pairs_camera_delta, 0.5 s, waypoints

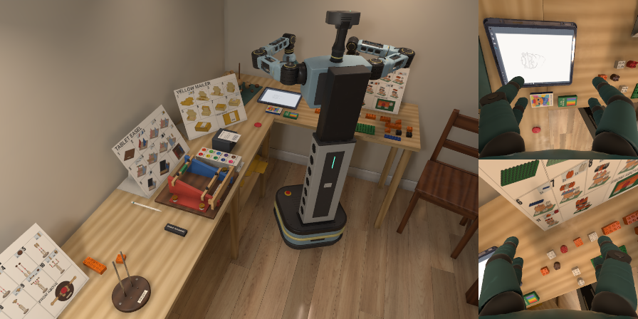R 705 -545 2223, 11 69 72, 70 46 -54, 112, tips 19 -66 131, 19 66 131, -19 66 131, -19 -66 131. L 335 -577 2277, 12 80 59, 93 12 -35, 100, tips 19 58 131, 19 -58 131, -19 -58 131, -19 58 131. Base. Camera 1212, 1 -77 -64

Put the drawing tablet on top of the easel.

R: position x=-1 y=+0 z=+0 rotation rx=+0.0 ry=+0.1 rz=+0.0 thumb thumb_x=+0 thumb_y=+1 thumb_z=+0 middle middle_x=+0 middle_y=+0 middle_z=+0 ring ring_x=+0 ring_y=+0 ring_z=+0 | L: position x=-115 y=+48 z=+108 rotation rx=-0.1 ry=+0.3 rz=-1.0 grip=+1 thumb thumb_x=+0 thumb_y=+0 thumb_z=+0 index index_x=+0 index_y=+0 index_z=+0 middle middle_x=+0 middle_y=+0 middle_z=+0 ring ring_x=+0 ring_y=+0 ring_z=+0 | base forward=+0 left=+0 turn_left=+0.0
